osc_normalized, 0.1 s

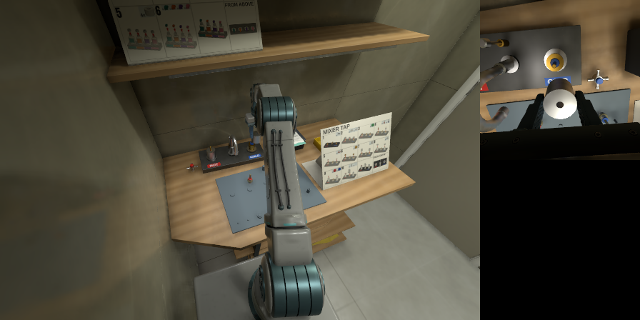R 706 -174 171, -1 0 -100, 0 -100 0, 45. Base. Head -17 46. Camera 1 127 772, 67 -20 -72, -29 -96 0

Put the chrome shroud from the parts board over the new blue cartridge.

[0.053, 0.011, -0.019, 0.000, 0.000, 0.000, 0.36, 0.000, 0.000, 0.000, 0.000, 0.000]
